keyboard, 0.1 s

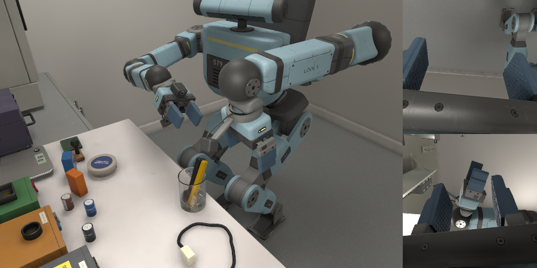R -43 398 715, 51 32 -80, 77 25 59, 49. L 96 386 552, 18 97 14, -53 -2 85, 94. Camera 600, -1 53 85, 100 2 0

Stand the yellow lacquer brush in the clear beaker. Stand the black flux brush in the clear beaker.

R> a4 r7 w13 z40
